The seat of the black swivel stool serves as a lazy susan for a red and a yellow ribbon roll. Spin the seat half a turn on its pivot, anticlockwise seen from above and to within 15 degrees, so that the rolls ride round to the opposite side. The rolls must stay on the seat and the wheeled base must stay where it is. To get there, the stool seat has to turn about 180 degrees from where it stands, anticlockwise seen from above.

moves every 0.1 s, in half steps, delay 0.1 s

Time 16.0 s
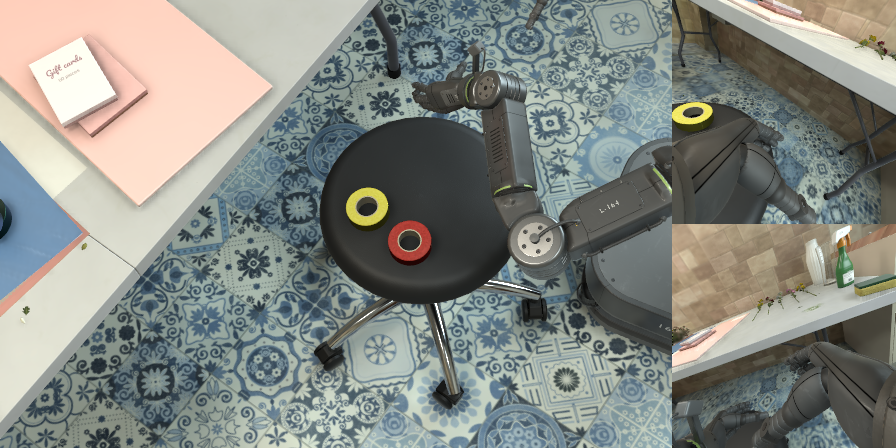C564 R549866532427549453448505586081t513490603i518589604m503590605r489590602l476588586e627816592 L515900520496559580592472526080t513510603i518411604m503410605r489410602l476412586e552875417

hold
hold
hold
hold
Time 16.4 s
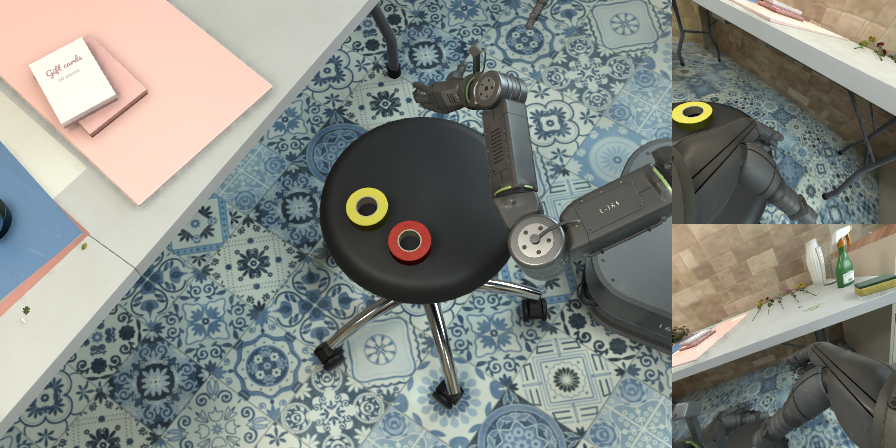C564 R549866532427549453448505586081t513490603i518589604m503590605r489590602l476588586e627816592 L515900520495559581592471526080t513510603i518411604m503410605r490410602l476412586e552875417

hold
R504498500 L502500500
hold
hold
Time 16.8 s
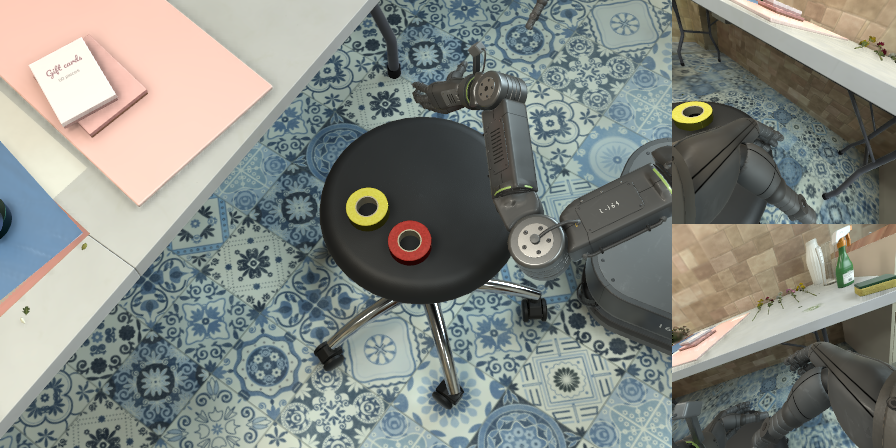C564 R549866532427549453448505586081t513490603i518589604m503590605r489590602l476588586e627816592 L515900520495559581592471526080t513510603i518411604m503410605r490410602l476412586e552875417

hold
hold
hold
hold
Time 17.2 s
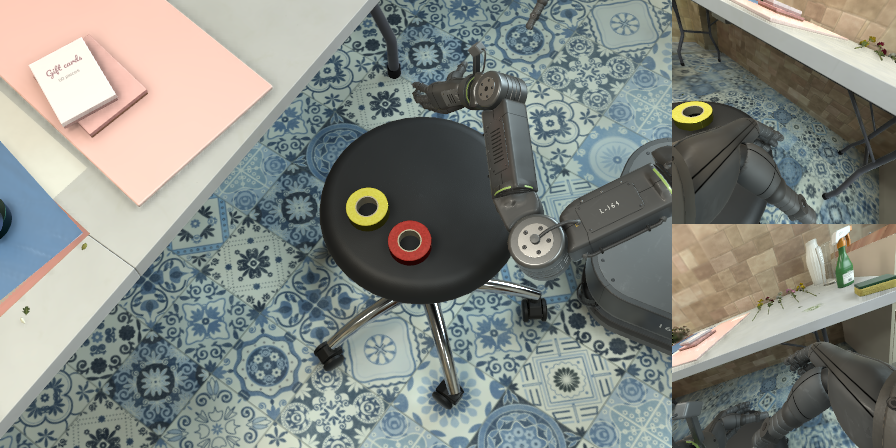C564 R549866532427549453448505586081t513490603i518589604m503590605r489590602l476588586e627816592 L515900520495559581592471526080t513510603i518411604m503410605r490410602l476412586e552875417

done
